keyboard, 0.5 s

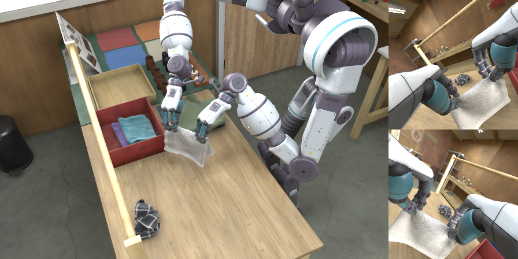R -129 1013 1037, -4 95 -31, -39 -30 -87, 0, tips 22 45 153, 33 65 155, 6 65 155. L -8 1014 974, -24 95 -18, 54 29 79, 2, tips 23 -45 153, 33 -66 156, 6 -69 153. Base. Camera 1221, -3 71 71, 100 4 0

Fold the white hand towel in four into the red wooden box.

R> a2 r10 w88 i1 e14 l1 L> a22 r10 w60 i1 e14 l1 x1
